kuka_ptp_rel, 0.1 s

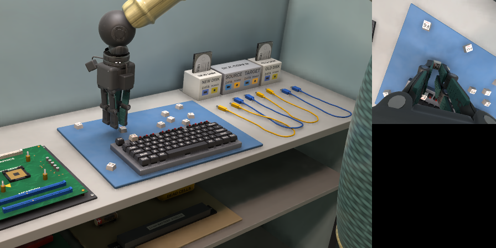R joints 120 -1 41 87 -46 -51 57, 766 122 58, 0 0 -100, 1 -100 0, 16. Torso joints 584. Base. Camera -138 889 616, 59 -68 -43, -73 -68 8

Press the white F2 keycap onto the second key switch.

PTP_REL {A1 0.10, A2 1.68, A3 1.70, A4 2.10, A5 -2.34, A6 -0.93, A7 -8.72}
GRIP(8.0)
SET_torso({t1 -0.9})
